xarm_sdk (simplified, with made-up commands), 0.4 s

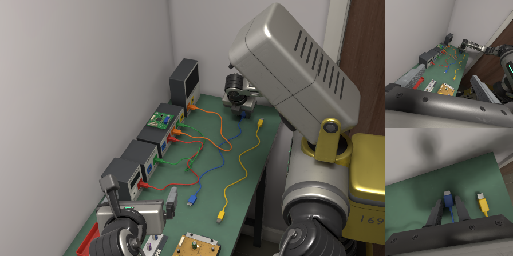R 304 -559 17, -9 -41 -91, -98 19 1, 30. L 379 186 400, 15 -89 -43, -98 -20 8, 110. Base. Camera 102 704 1071, 23 -72 -66, -97 -26 -6
right.set_servo_cartesian([303.8, -559.1, 16.6, 179.5, -24.7, -100.6])
right.set_gripper_position(230)
left.set_servo_cartesian([378.8, 185.8, 399.7, 169.7, -64.3, -69.3])
left.set_gripper_position(850)
base.move(0.0, 0.0, 0.0)

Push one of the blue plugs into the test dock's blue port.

right.set_servo_cartesian([304.0, -558.9, 24.8, 179.8, -24.4, -99.7])
right.set_gripper_position(0)
left.set_servo_cartesian([378.8, 185.7, 399.8, 169.7, -64.3, -69.3])
base.move(0.1, 0.0, 0.0)
